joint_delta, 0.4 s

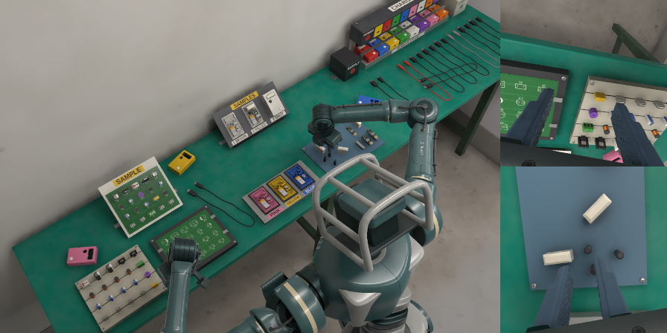R joints 113 51 -112 104 92 -92 -47, 463 -292 79, 5 -25 -97, -99 -14 -1, 24. L joints 125 90 -104 129 -91 101 -142, 344 392 132, 22 13 -97, -1 99 14, 60. Torso joints 264. Base. Camera -282 543 1474, 49 -33 -81, -60 -80 -3

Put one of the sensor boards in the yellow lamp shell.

R490553499393537487699500 L501500500500501501500500 B500500500
